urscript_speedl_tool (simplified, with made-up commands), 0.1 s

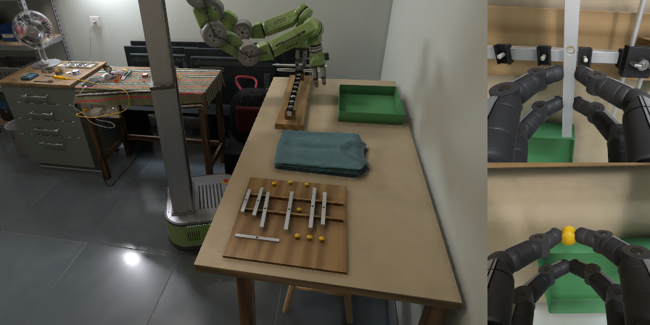R 330 664 1690, 18 98 -3, 20 -1 98, 10, tips 18 -13 146, 18 13 146, -18 6 145, -18 -5 146. L 273 660 1951, -1 100 0, 20 0 98, 7, tips 19 12 146, 18 -11 147, -18 -12 147, -18 11 146. Base. Camera 827, -2 54 84, 100 4 0

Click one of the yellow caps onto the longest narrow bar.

right: speedl(in_tool([0.001, 0.007, -0.006, 0.00, 0.00, 0.00]), a=5)
right: rq_move(255)
right: set_thumb([0.000, 0.000, 0.000])
right: set_index([0.000, 0.000, 0.000])
right: set_middle([0.000, 0.000, 0.000])
right: set_ring([0.000, 0.000, 0.000])
left: speedl(in_tool([0.003, 0.005, 0.000, 0.00, 0.00, 0.00]), a=5)
left: rq_move(255)
left: set_thumb([0.000, 0.000, 0.000])
left: set_index([0.000, 0.000, 0.000])
left: set_middle([0.000, 0.000, 0.000])
left: set_ring([0.000, 0.000, 0.000])
set_base([0.000, 0.000, 0.00])
